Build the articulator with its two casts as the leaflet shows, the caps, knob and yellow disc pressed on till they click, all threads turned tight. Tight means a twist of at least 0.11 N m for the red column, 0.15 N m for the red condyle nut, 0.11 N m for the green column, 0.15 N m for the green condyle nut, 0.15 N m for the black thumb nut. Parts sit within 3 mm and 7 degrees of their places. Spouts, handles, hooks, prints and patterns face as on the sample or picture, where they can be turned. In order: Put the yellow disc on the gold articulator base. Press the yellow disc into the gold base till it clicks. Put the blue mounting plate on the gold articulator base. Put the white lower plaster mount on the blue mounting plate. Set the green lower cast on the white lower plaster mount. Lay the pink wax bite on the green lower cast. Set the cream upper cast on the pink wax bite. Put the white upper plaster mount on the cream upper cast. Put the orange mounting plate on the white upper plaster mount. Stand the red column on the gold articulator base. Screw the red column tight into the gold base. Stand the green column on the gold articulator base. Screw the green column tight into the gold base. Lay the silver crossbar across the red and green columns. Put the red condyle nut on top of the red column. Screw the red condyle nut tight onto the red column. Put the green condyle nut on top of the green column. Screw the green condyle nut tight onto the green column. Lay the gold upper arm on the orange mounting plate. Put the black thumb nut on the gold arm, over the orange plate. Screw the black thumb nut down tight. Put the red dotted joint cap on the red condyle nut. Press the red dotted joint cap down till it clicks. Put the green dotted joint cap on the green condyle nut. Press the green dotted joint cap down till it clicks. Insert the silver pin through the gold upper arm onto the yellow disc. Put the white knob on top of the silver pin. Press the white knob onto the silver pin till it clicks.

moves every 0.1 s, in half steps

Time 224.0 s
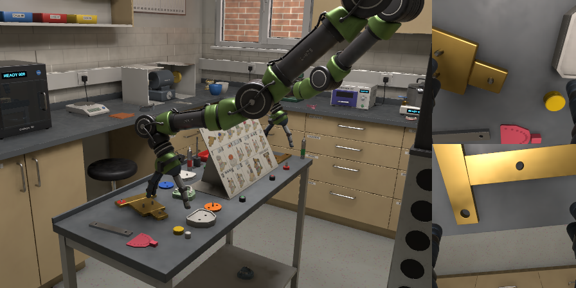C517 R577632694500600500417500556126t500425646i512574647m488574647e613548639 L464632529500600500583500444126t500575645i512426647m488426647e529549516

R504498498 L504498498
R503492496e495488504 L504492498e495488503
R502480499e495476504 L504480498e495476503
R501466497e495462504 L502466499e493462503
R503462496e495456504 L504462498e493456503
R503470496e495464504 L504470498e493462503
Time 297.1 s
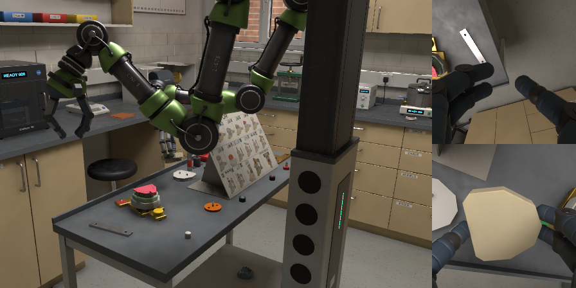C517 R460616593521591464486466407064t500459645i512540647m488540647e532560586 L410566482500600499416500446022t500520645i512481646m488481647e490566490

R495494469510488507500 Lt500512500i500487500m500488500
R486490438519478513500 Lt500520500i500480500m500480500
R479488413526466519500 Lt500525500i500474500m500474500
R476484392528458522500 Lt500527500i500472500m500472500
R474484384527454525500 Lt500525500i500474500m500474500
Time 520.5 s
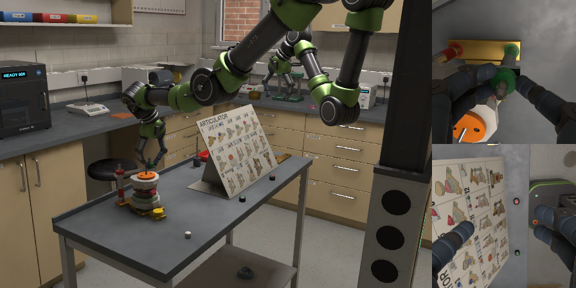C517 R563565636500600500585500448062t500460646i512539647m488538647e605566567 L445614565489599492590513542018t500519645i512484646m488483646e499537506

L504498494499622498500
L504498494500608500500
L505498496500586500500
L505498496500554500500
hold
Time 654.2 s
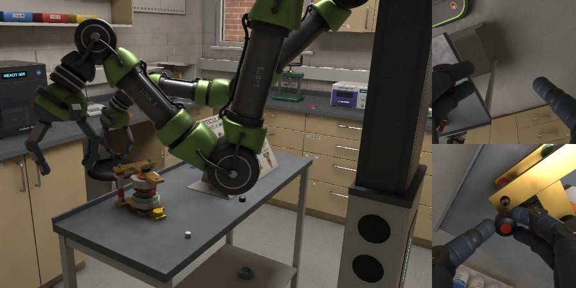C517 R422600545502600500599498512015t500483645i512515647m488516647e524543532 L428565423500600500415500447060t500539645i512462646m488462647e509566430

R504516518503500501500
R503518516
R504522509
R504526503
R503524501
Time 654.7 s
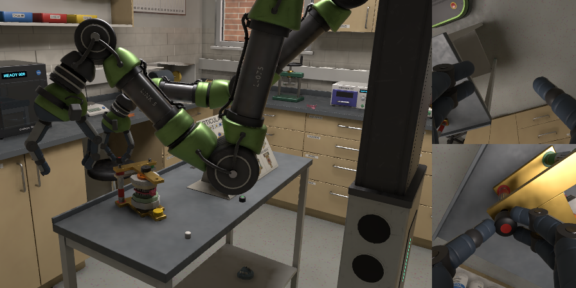C517 R422605548501600501599498512016t500483645i512515647m488516647e524543533 L428565423500600500415500447060t500539645i512462646m488462647e509566430

R503522501
R503516501
R504512500
hold
hold
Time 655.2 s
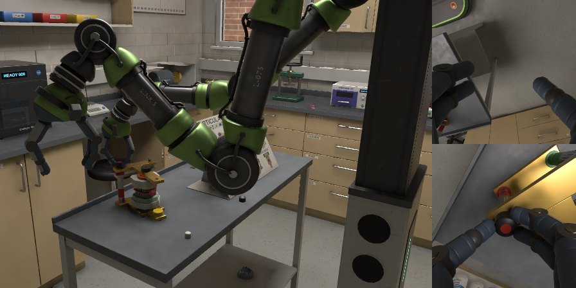C517 R422609548501600501599498512016t500483645i512515647m488516647e524542533 L428565423500600500415500447060t500539645i512462646m488462647e509566430

hold
Rt500503499i500497499m500498499
R503498501t500501500i500500501m500500501
R503490501497500499500t500499500i500502500m500502500
R503484501t500497500i500503500m500503500
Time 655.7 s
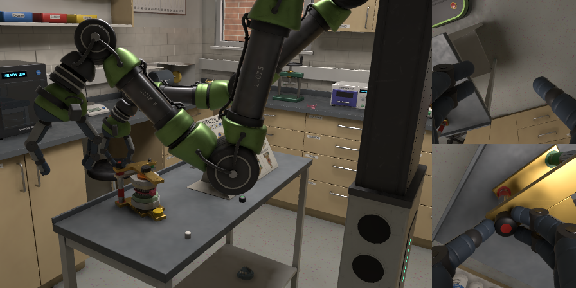C517 R422608548502600501599498512018t500482646i512516648m488517647e524542533 L428565423500600500415500447060t500539645i512462646m488462647e509566430

R503482501t500496499i500504499m500504499
R502486499t500496500
Rt500498500i500504500m500502500
Ri500502499
R504496500
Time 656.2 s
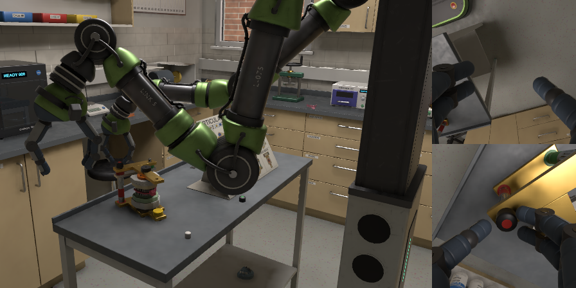C517 R422606548502600500599498512026t500478645i512521647m488521647e523542533 L428565423500600500415500447060t500539645i512462646m488462647e509566430

hold
Rm500499500
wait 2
R503500501t500504500i500496500m500495500
Rt500505500m500495500
Rt500505500i500496500m500494500
R504500500t500505500i500496500m500494500
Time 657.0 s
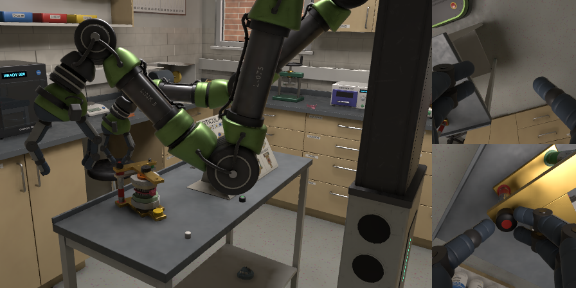C517 R422606548502600500599498512017t500483645i512518646m488516647e523542533 L428565423500600500415500447060t500539645i512462646m488462647e509566430

Rt500505500i500496500m500494500
Rt500505500i500496500m500494500
R504500500t500503500i500496500m500494499
R504504500t500499500i500496500m500499499
R504508500i500496500
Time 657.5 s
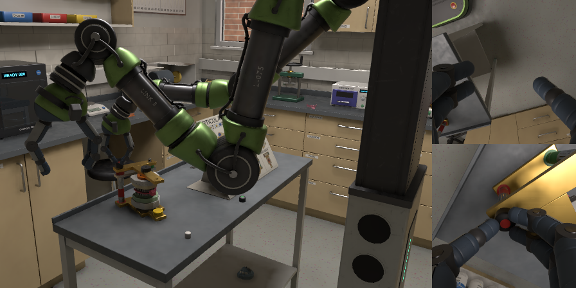C517 R422606548502600500599498512009t500486646i512512646m488512647e524542533 L428565423500600500415500447060t500539645i512462646m488462647e509566430

R504514500t500502499i500501500m500497499
R507520501t500508497i500497498m500494498
R509526500t500507498
R512532501i500496499m500493498
R513538500
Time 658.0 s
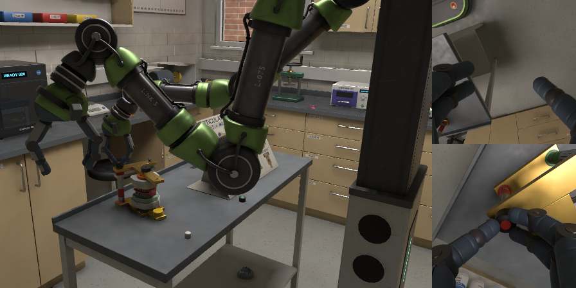C517 R422607548501600501599499512009t500487645i512513646m488512647e523542534 L429565423500600500415500447060t500539645i512462646m488462647e509566430

R513540500
R513542500
hold
R513540500
R512530501
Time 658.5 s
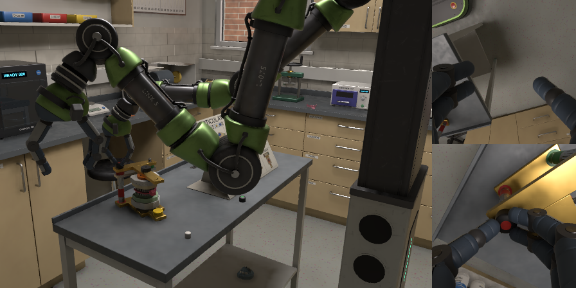C517 R422608548500600501599500512009t500487645i512513646m488512646e523542534 L429565423499600500415499447060t500539645i512462646m488462647e509566430

R509518500
R507506501
R505498502
R505496502
hold
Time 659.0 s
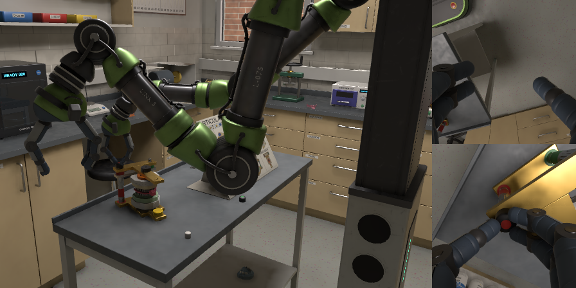C517 R422607548502600500599498512008t500487645i512513646m488512647e523542533 L428565423500600500415500447060t500539645i512462646m488462647e508566430

hold
hold
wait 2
R503498501t500503499i500498499m500497499
R503496501t500501500i500501500m500501500
R503494501t500498500i500502500m500502500
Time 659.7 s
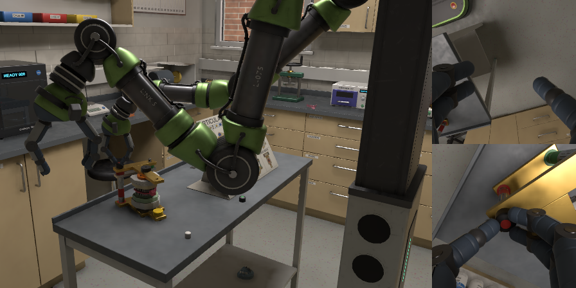C517 R422607548502600500599498512009t500487645i512513647m488513647e524542533 L428565423500600500415500447060t500539645i512462646m488462647e509566430

R503492501t500497500i500503500m500503500
R503490501t500496500i500504500m500504500
R503486501t500492500i500508500m500508500
R509478500t500485500i500515500m500515500
R525472501501500502500t500482500i500518500m500518500
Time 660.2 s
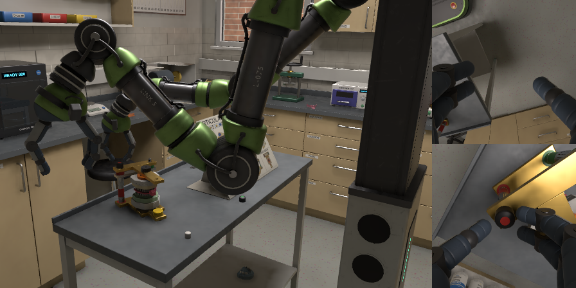C517 R423604548502600500599498512032t500475646i512524647m488523647e524542533 L428565423500600500415500447060t500539645i512462646m488462647e509566430

R562474504502502504500
R600480510501506506500m500508499
R634498512502508504500
R653516514502508504500
R661530512503506501500
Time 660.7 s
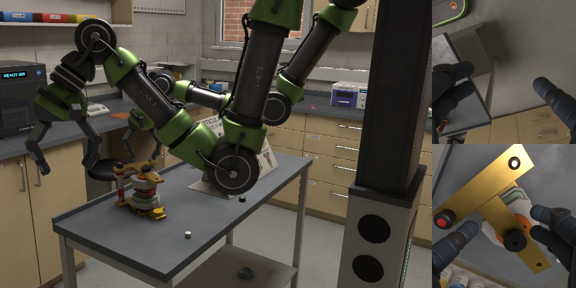C517 R445603550498600502600502508053t500465645i512535647m488534646e544557531 L429565423500600500415500447060t500539645i512462646m488462647e509566430

R661540512504506500500
R658544511504504500500
R658546511504502500500
R658548511504500500500
R656550512
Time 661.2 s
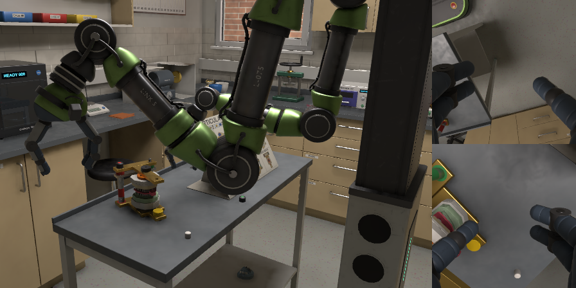C517 R479613553497600505600502506053t500465645i512535647m488534646e576567525 L428565423500600500415500447060t500539645i512462646m488462647e509566430

R656554517501496497500
R652556521498492496500
R650560526497488495500
R644562529496486495500
R633560528496486495500
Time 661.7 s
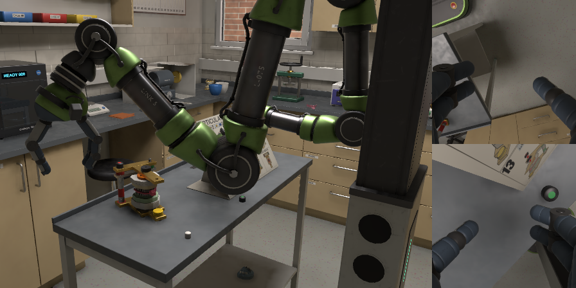C517 R511625558499600503599500513053t500465645i512535647m488534646e600567513 L429565423500600500415500447060t500539645i512462646m488462647e509566430

R616556525494486496500
R586544519496488495500
R559532512
R532518507
hold
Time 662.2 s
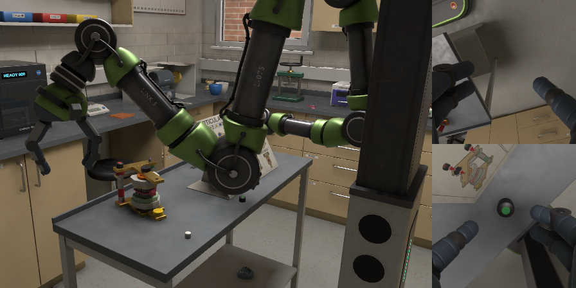C517 R525633561501600500598499519053t500465645i512535647m488534646e604565505 L428565423500600500415500447060t500539645i512462646m488462647e508566430

hold
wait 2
R502504499t500505500i500495500m500495500
R501512502
R501526502499498498500t500505500i500495500
R501538502t500505500i500495500m500495500
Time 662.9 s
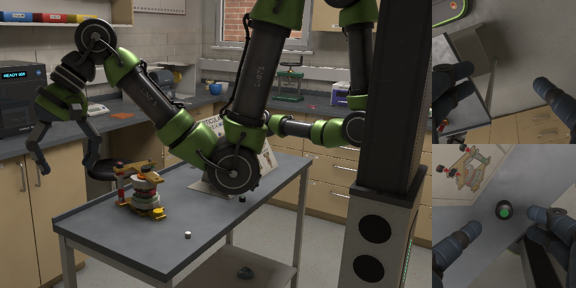C517 R525634561502600501598498519046t500468646i512531647m488531646e603565505 L429565423500600500415500447060t500539645i512462646m488462647e508566430

R502544499t500505500i500495500m500495500
R502542499t500505500i500495500m500495500
R502532499t500505500i500495500m500495500
R502522499t500505500i500495500m500495500
Rt500505500i500495500m500495500
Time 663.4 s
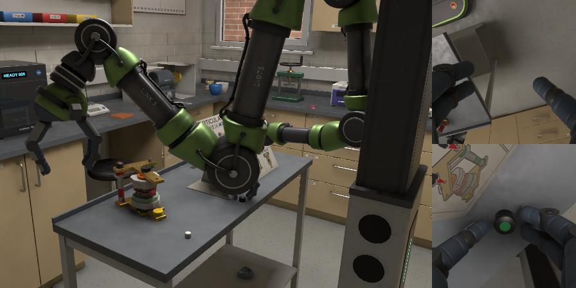C517 R525643561502600500598498520031t500476646i512524647m488524646e602565507 L428565423500600500415500447060t500539645i512462646m488462647e509566430

Rt500505500i500495500m500495500
Rt500505500i500495500m500495500
Rt500505500i500495500m500495500
Rt500505500i500495500m500495500
Rt500503500i500495500m500495500
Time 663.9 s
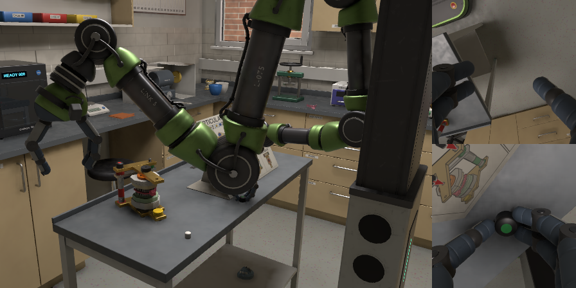C517 R525644561502600500598498520017t500483646i512516647m488517647e602566507 L428565423500600500415500447060t500539645i512462646m488462647e509566430

Ri500499500m500499500
Rt500505498i500497499m500497499
Rt500508497i500495498m500495498
Ri500494497
R503498501t500509497i500493498m500493498
R503494501
R499486498t500508497
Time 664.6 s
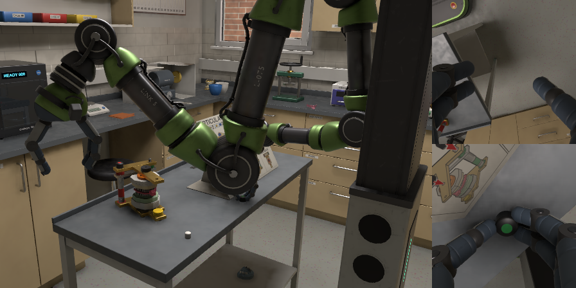C517 R525643561502600500598498520015t500484645i512516647m488517647e602565507 L428565423500600500415500447060t500539645i512462646m488462647e509566430

R492474497501502502500
R475458494503504501500
R452440487505506502500
R428428483506508504500
R408424479509510505500
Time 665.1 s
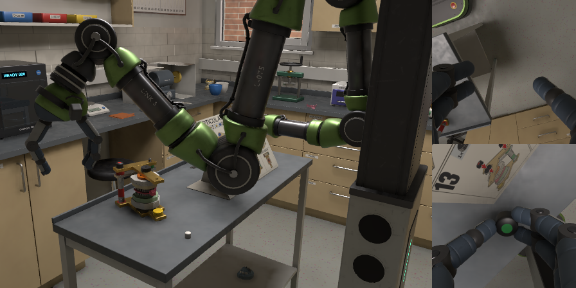C517 R516633559501600503599498516015t500484645i512516647m488517647e603566509 L429565423500600500415500447060t500539645i512462646m488462647e509566430

R398426480509510505500
R389428480509510505500
R386430483509510505500
R385432486506508504500
R384436493504506503500
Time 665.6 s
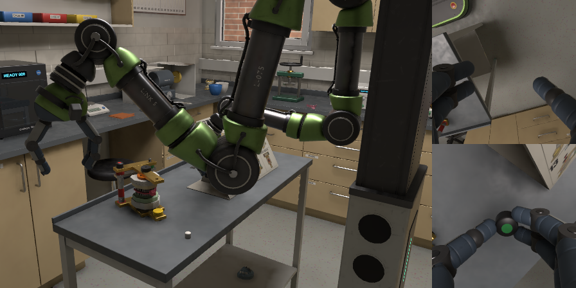C517 R492618556499600510600500509015t500484645i512516647m488517647e592568519 L428565423500600500415500447060t500539645i512462646m488462647e509566430

R381440501498504501500
R380444508496500500500
R378446514493498499500
R377450516490496498500
R378452518490496498500
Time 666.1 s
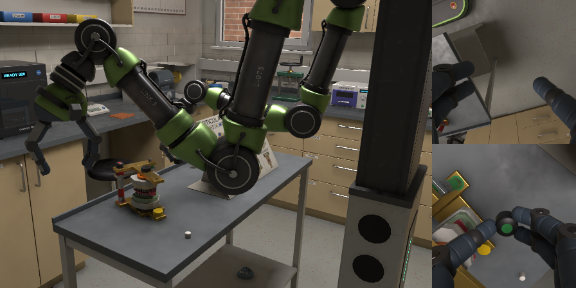C517 R466607558501600505600499510015t500484645i512516647m488517647e567565528 L428565423500600500415500447060t500539645i512462646m488462647e509566430

R383456520490496498500
R393460517493498499500
R412470515495498498500
R439480511496498500500
R463488506
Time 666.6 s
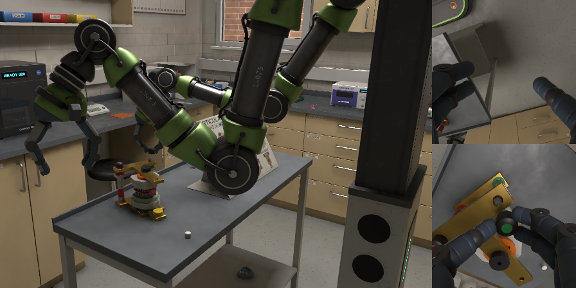C517 R446600561503600501599497512015t500484645i512516647m488517647e544556535 L428565423500600500415500447060t500539645i512462646m488462647e509566430

hold
hold
hold
hold
hold
R502506508
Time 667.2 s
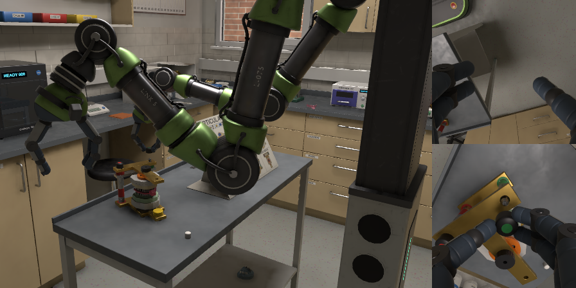C517 R444600561502600500599498512015t500484645i512516647m488517647e542555536 L429565423500600500415500447060t500539645i512462646m488462647e509566430

R501512515499500498500
R500518518
R501520515
R502524510
R504526505
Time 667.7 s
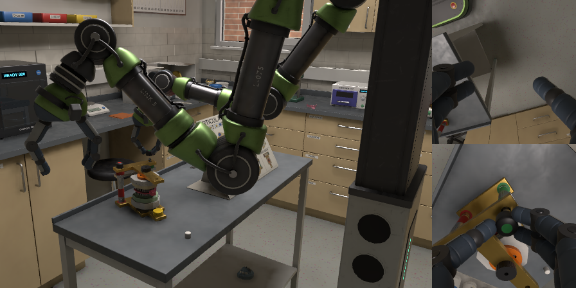C517 R444604564503600500599497512015t500484645i512516647m488517647e541554538 L428565423500600500415500447060t500539645i512462646m488462647e509566430

R503526501
R504524498
R502518499
R502512499
hold
